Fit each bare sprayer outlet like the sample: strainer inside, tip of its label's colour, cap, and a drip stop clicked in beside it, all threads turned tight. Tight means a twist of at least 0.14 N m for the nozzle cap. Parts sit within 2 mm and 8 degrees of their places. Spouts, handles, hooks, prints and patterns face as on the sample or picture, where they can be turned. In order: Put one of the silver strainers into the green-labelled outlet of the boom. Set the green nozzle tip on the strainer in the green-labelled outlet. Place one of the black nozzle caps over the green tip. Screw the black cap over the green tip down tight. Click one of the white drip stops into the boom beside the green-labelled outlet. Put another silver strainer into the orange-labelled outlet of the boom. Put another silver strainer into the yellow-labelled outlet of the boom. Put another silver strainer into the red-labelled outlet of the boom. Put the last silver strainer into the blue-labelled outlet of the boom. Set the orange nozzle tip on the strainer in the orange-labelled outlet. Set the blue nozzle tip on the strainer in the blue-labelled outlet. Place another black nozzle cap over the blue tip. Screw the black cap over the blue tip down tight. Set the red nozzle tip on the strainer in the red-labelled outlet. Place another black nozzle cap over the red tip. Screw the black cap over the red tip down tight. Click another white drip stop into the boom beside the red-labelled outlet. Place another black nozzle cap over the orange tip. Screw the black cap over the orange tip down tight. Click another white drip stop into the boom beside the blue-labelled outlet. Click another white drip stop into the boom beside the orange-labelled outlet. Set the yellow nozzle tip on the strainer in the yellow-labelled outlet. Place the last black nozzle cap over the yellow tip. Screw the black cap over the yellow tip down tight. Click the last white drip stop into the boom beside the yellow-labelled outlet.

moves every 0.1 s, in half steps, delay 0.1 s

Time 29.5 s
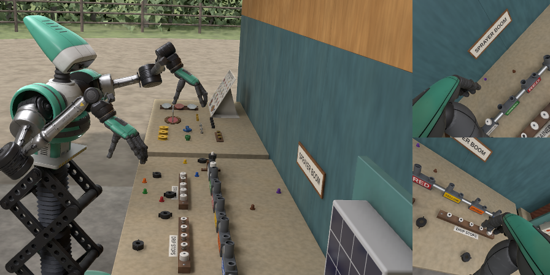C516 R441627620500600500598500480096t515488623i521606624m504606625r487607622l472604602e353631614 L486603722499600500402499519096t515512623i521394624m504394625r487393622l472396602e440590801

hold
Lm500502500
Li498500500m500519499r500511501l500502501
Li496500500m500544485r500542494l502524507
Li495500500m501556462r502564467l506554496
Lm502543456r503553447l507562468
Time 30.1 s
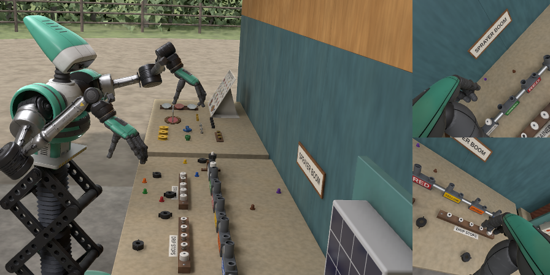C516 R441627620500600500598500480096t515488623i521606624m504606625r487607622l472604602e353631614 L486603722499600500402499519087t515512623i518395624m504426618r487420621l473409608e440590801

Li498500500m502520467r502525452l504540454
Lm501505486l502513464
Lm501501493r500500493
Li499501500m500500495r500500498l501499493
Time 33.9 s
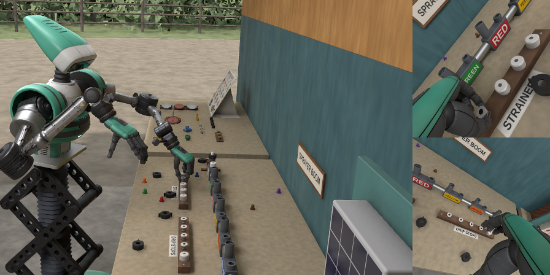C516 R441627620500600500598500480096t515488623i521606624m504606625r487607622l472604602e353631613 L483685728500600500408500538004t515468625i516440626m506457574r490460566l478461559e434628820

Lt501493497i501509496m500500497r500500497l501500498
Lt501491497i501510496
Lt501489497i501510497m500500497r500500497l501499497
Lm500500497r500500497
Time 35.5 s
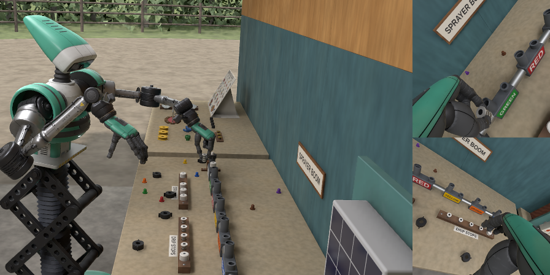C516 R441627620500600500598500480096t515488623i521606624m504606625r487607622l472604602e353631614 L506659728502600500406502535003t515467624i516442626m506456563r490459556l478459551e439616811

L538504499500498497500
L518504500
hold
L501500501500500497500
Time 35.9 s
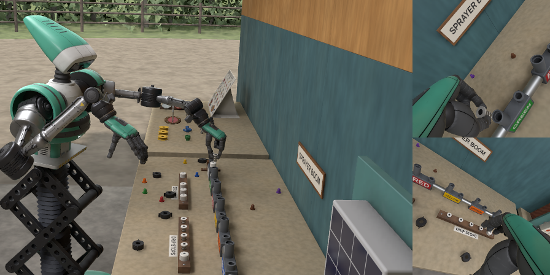C516 R441627620500600500598500480096t515488623i521606624m504606625r487607622l472604602e353631613 L516659728503600500406502534003t515467624i516442626m506455563r489457556l478458551e441616806

hold
L499500501
hold
L500500500
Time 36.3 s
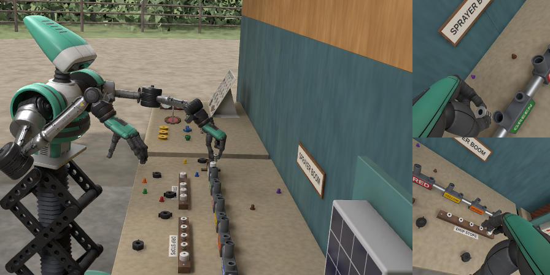C516 R441627620500600500598500480096t515488623i521606624m504606625r487607622l472604602e353631613 L516659728504600500406504534003t515467624i516442626m506455563r489457556l478458551e441616806

L500504497
L497508495501500499500
L497510495
L497510495500500497500
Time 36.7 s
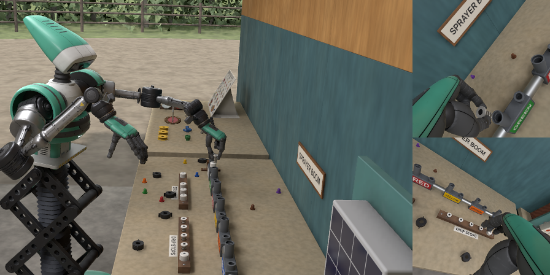C516 R441627620500600500598500480096t515488623i521606624m504606625r487607622l472604602e353631613 L516660728504600501406504534003t515467624i516442626m506455563r489457556l478458551e441616806

L498510496500500497500
L499510499
L499510499
L499510499
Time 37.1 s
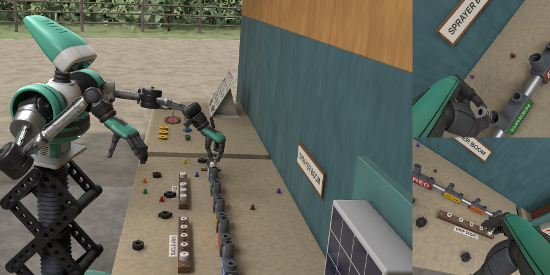C516 R441627620500600500598500480096t515488623i521606624m504606625r487607622l472604602e353631613 L516662727506600501406505534003t515467624i516442626m506455563r489457556l478458551e441618805

L499510499
L500510500
L500512500
L500512500
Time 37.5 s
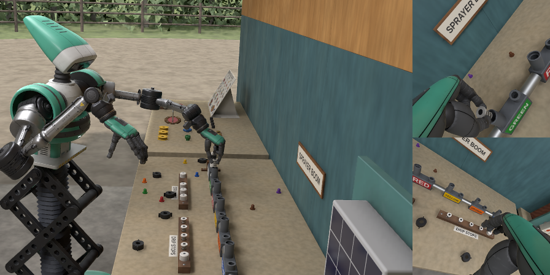C516 R441627620500600500598500480096t515488623i521606624m504606625r487607622l472604602e353631613 L515665727506600501406505534003t515467624i516442626m506455563r489457556l478458551e440619805

L500510500
L500510500
L500510500
L500510500
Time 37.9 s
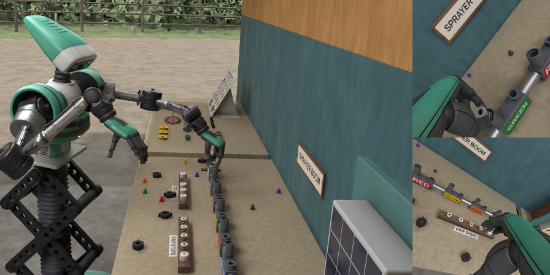C516 R441627620500600500598500480096t515488623i521606624m504606625r487607622l472604602e353631613 L516667727506600501406505534003t515467624i516442626m506455563r489457556l478458551e440620805

hold
hold
hold
Lt501495499i501506498
L500498500t500499500i500501500
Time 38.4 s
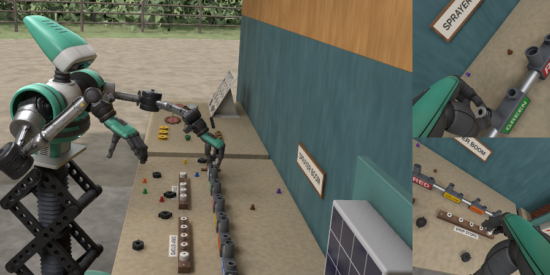C516 R441627620500600500598500480096t515488623i521606624m504606625r487607622l472604602e353631613 L516668727506600501406505534003t515467624i516442626m506455563r489457556l478458551e440620805

Lt500501500i500499500
L499496501t500501500i500498500
Lt500502500i500498500
L500496500t500503500i499497500
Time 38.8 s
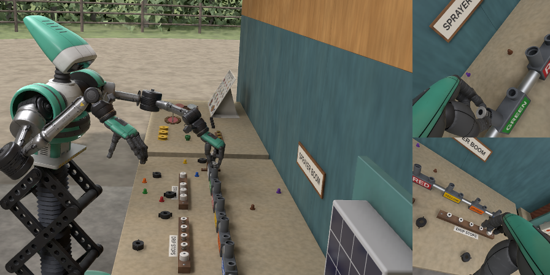C516 R441627620500600500598500480096t515488623i521606624m504606625r487607622l472604602e353631613 L516668727506600501406505534006t515469625i516441626m506455563r489457556l478458551e440620805

Lt500507500i499491500m500500502r500501502l500501501
L499496499t500500499i499498499m500501507r500502506l501503503
L491490498t500502499i500496499m500500505r500501505l501502504
L480482496500502500500m500503505r500501503l501502506
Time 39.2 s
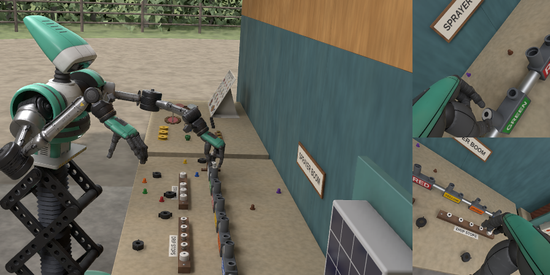C516 R441627620500600500598500480096t515488623i521606624m504606625r487607622l472604602e353631613 L515668727506600501406505534013t515473625i515435626m507456565r490458558l478459552e440620805

L457482491500504500500t500501500m500502504r501502504e498488517
L434488484501506501500m500501504l500500504e496490523
L414496477500506503500m500500502r500501503e494496524
L404502476500506503500m500499502r500500502l501500502
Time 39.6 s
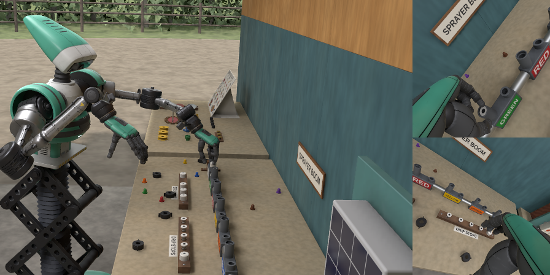C516 R441627620500600500598500480096t515488623i521606624m504606625r487607622l472604602e353631614 L507664725506600501407505536012t515473624i515434625m507458571r490460563l478461558e440618808

L399506475500506503500
L397512475499508504500r500499502
L397516475499508504500m499499502
L398520473502508504500e499510499
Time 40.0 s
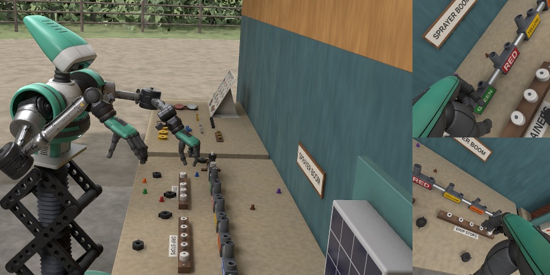C516 R441627620500600500598500480096t515488623i521606624m504606625r487607622l472604602e353631613 L486666719505600500409504541013t515473624i515433625m507457573r490460565l479461559e438620812

L399526475502508504500e501510493
L402528475500508503500e499516489
L404534476499508504500e499522486
L408536474499508504500
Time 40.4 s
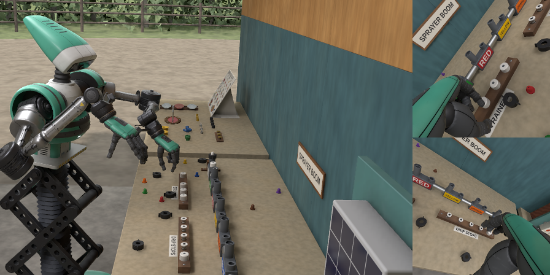C516 R441627620500600500598500480096t515488623i521606624m504606625r487607622l472604602e353632613 L465671714503600500411502546013t515473624i515433625m506456574r490460566l479461560e438623812

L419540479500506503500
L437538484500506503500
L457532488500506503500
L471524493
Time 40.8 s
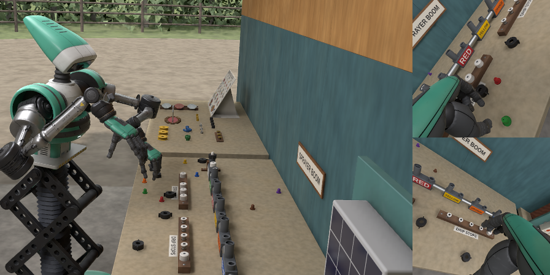C516 R441627620500600500598500480096t515488623i521606624m504606625r487607622l472604602e353631613 L448679710501600500413501550013t515473624i515433625m506456574r490460566l479461560e438628808

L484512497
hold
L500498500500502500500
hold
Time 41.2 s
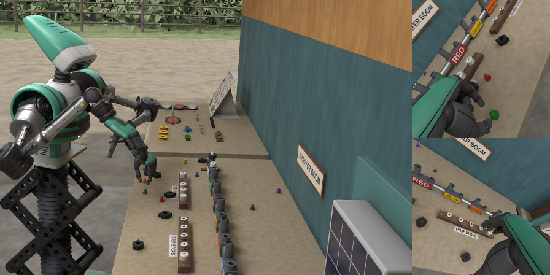C516 R441627620500600500598500480096t515488623i521606624m504606625r487607622l472604602e353631613 L444682709500600500414500551013t515473624i515433625m506456574r490460566l479461560e437631806

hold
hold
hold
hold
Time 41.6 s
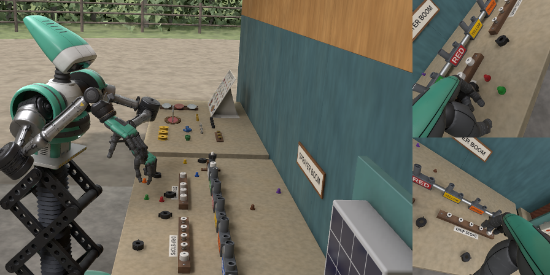C516 R441627620500600500598500480096t515488623i521606624m504606625r487607622l472604602e353631613 L444682709500600500414500552013t515473624i515433625m506456574r490460566l479461560e437630807

R497496492 L502494494
R496498480 L505488483500502500500
R492516466 L508490464
R492542458 L511496446500504500500e510494450
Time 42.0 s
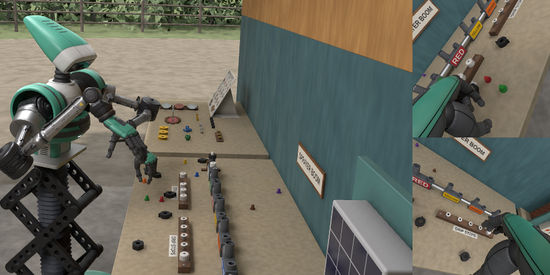C516 R441627618500600500598500480096t515488623i521606624m504606625r487607622l472604602e352631613 L445681707500600500415500552013t515473624i515433625m506456574r490460566l479461560e438630805

R492566458 L512502441500504500500e507496444
R494580465 L511506446500504500500e503500452
R496578478500498500500 L509508460500504500500
R496566486 L506508476
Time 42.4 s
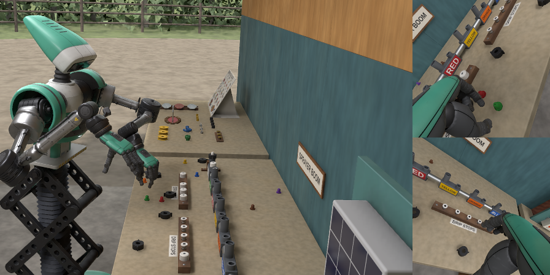C516 R439639610500600500598500480096t515488623i521606624m504606625r487607622l472604602e348640617 L447681696500600500416500555013t515473624i515433625m506456574r490460566l479461560e439630795

R498546493 L502504489499502499500
R498532496
R500516497
hold
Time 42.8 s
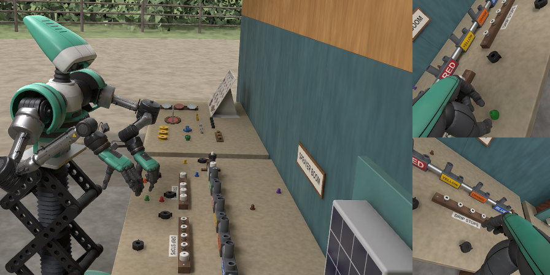C516 R439650607500600500598500481096t515488623i521606624m504606625r487607622l472604602e345646620 L448682692500600500417500556013t515473624i515433625m506456574r490460566l479461560e439630792

hold
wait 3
R500498503
hold
hold
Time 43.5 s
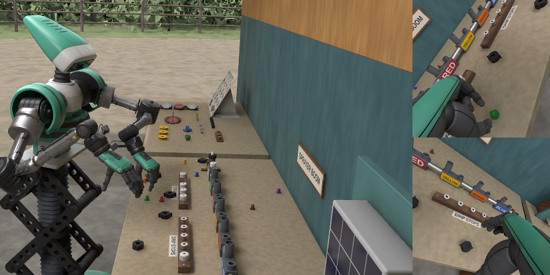C516 R439651607500600500598500481096t515488623i521606624m504606625r487607622l472604602e344647621 L448682692500600500417500556013t515473624i515433625m506456574r490460566l479461560e439630792

hold
L504510498
L507522495
L504530496
L500530497
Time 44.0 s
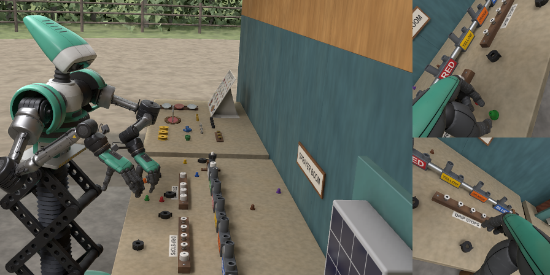C516 R439651607500600500598500481096t515488623i521606624m504606625r487607622l472604602e344647621 L449684692500600500417500556013t515473624i515433625m506456574r490460566l479461560e439631791

L500528500
L500520500t500498500i500502500
L500510500t500496500i500504500
L500504500i500504500
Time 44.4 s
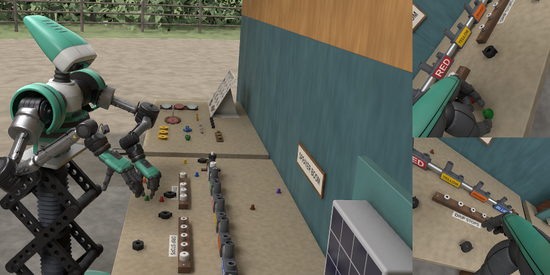C516 R439651607500600500598500481096t515488623i521606624m504606625r487607622l472604602e344647621 L449690691500600500417500556013t515473624i515433625m506456574r490460566l479461560e438634791

L500502500t500496500i500505500
L500502500t500497500i500505500
L500502500t500497500i500505500
L499502501t500497500i500505500
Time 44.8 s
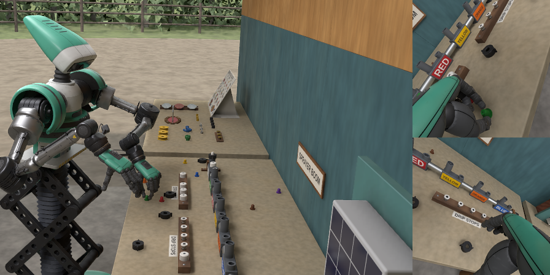C516 R439651607500600500598500481096t515488623i521606624m504606625r487607622l472604602e344647621 L449691691500600500417500556005t515468624i516439625m506456575r490460566l479461560e438634791

Lt500496500i501505500
Lt500498499i500503499m500500499r500500499
L501500501t501494498i501507497m501500497r500500497l500500498
Ll500500497
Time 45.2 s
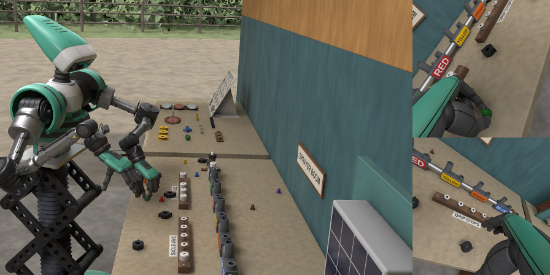C516 R439651607500600500598500481096t515488623i521606624m504606625r487607622l472604602e344647621 L449691691500600500417500556003t515467625i516442626m506456575r490460566l479461560e437634791

Lt501492498i501507498m500500497r500500497
Lm500500497r500500497l501500497
L500492500m500500497r500500497
L500480500m500500497r500500497l500499498
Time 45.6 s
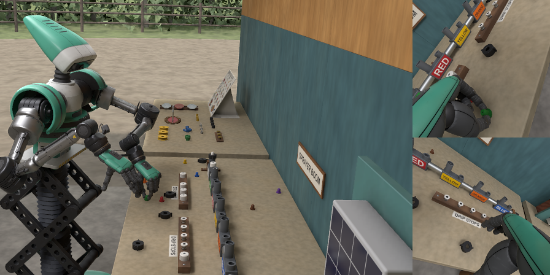C516 R439651607500600500598500481096t515488623i521606624m504606625r487607622l472604602e344647621 L449691692500600500417500556002t515466624i516442625m506456571r490460563l479461556e437634791

L507462504500498500500m500500497r500500497l500499498e509478502
L518444510500496500500e512468508
L535432521500496500500m500500497r500499498l500499498e511464521
L556430531500496500500e509464529
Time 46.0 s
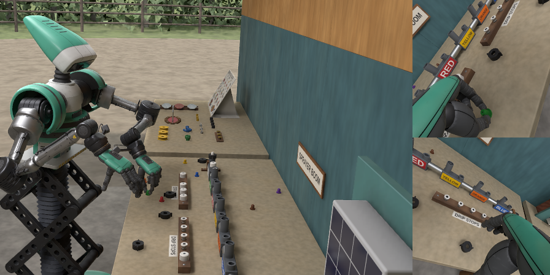C516 R439651607500600500598500481096t515488623i521606624m504606625r487607622l472604602e344647621 L451684692500600500416500555002t515466624i516442626m506456567r490460559l479460554e439631792

L572436540500494500500e506466538
L581446545500494500500m500500498r499499499e504470538
L586458547501494501500e502474537
L588466549501492501500
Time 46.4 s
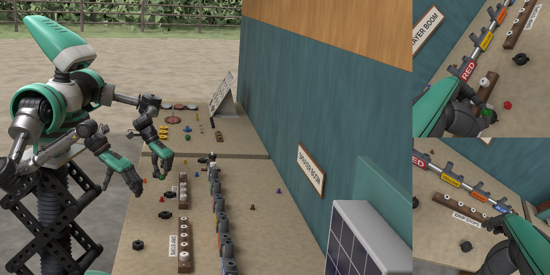C516 R439651607500600500598500481096t515488623i521606624m504606625r487607622l472604602e344647621 L465671700500600500414500551002t515466624i516442626m507456565r490459558l479459552e440624799

L589472550500492500500
L591474551499492499500
L592480553500492500500
L592484550500492500500
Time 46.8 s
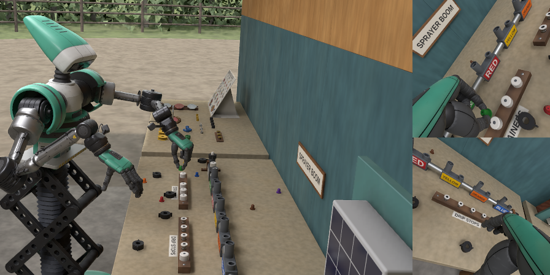C516 R439651607500600500598500481096t515488623i521606624m504606625r487607622l472604602e344647621 L483664711500600500412500547002t515466624i516442626m507456564r490458558l478459552e440620806

L592488550501494499500e500486508
L591492551500494497500e502486504
L585496549499494499500
L573498541499494499500
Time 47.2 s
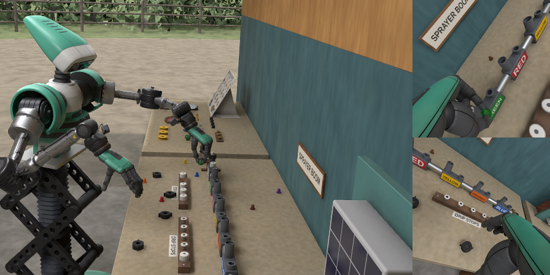C516 R439651607500600500598500481096t515488623i521606624m504606625r487607622l472604602e344647621 L503662721500600500409500542002t515466624i516442626m507456564r490458558l478459552e440618807

L556502531500494500500
L540504522
L523502513501496499500
L509500505
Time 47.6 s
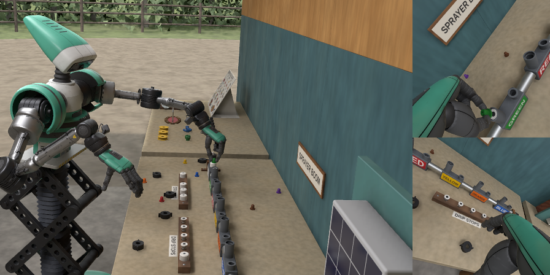C516 R439651607500600500598500481096t515488623i521606624m504606625r487607622l472604602e344647621 L515662728499600500408499539002t515466624i516442626m507456564r490458558l478459552e440618805

hold
hold
hold
L499504499
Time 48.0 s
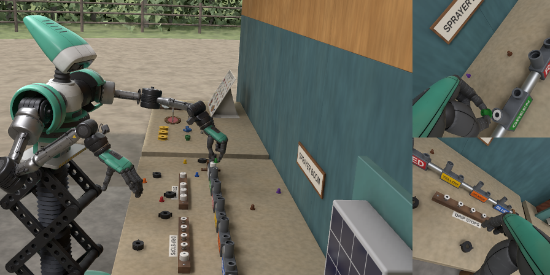C516 R439651607500600500598500481096t515488623i521606624m504606625r487607622l472604602e344647621 L517662729500600500407500538002t515466624i516442626m507456564r490458558l478459552e441618805

L497506495
L495508493
L495508493
L497510495
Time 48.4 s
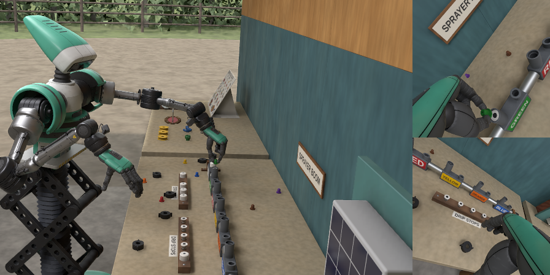C516 R439651607500600500598500481096t515488623i521606624m504606625r487607622l472604602e344647621 L516664728500600500407500538002t515466624i516442626m507456564r490458558l478459552e441618805

L497510495
L497510497
L499510499
L500510500
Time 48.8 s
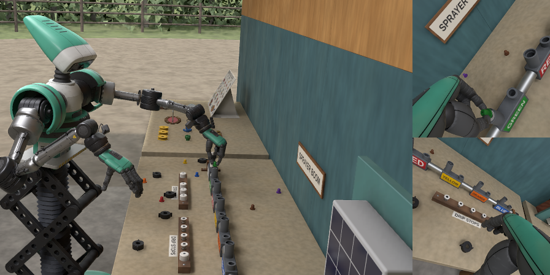C516 R439651607500600500598500481096t515488623i521606624m504606625r487607622l472604602e344647621 L516666727500600500407500538002t515466624i516442626m507456564r490458558l478459552e441619804

L500508500
L500508503
L500508503
L500506500
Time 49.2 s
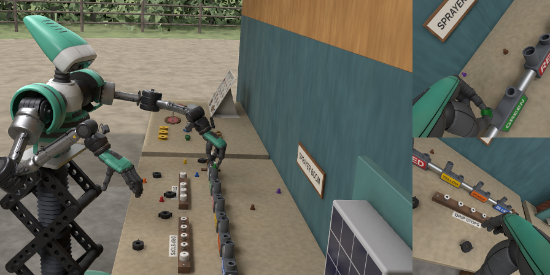C516 R439651607500600500598500481096t515488623i521606624m504606625r487607622l472604602e344647621 L516668727500600500407500538002t515466624i516442626m507456564r490458558l478459552e440620804

hold
hold
Lt502493498r500499500
L499500501t501497499i501503499
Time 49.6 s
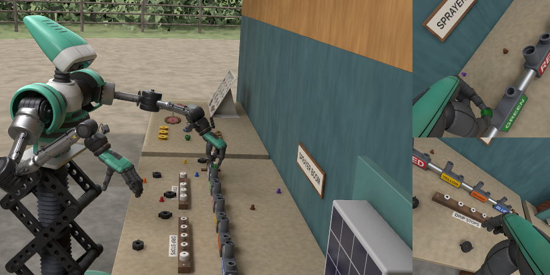C516 R439651607500600500598500481096t515488623i521606624m504606625r487607622l472604602e344647621 L516668727500600500407500538002t515466624i516442626m507456564r490458558l478459552e440620804

L499498501t500501500i500499500r500501500
Lr500501500
L500496500t500502500i500498500
L500492500t500502500i500498500
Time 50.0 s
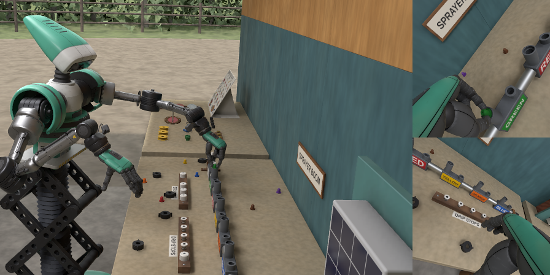C516 R439651607500600500598500481096t515488623i521606624m504606625r487607622l472604602e344647621 L516668727500600500407500538004t515467624i516441626m507456564r490459558l478459552e440620804

L500482500t500504500i499496500
L499472504500502500500t500502500m500502503r500500503l500502502
L496466529500506500500t500507500i499492500m500501507r500500504l501503503
L491468559500510500500t500512500i500488500r500501503l500501505e488488559
